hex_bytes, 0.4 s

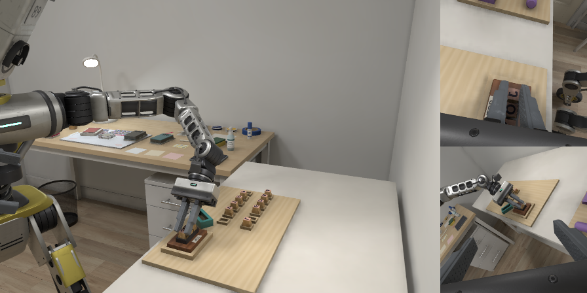R -362 231 547, 74 42 53, 37 40 -84, 110. L -92 440 741, -29 71 -65, -91 0 41, 17. Base. Camera 508, 0 30 95, 100 1 0

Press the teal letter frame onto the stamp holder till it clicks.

800800800800800800000800800800800800800BAE800800800
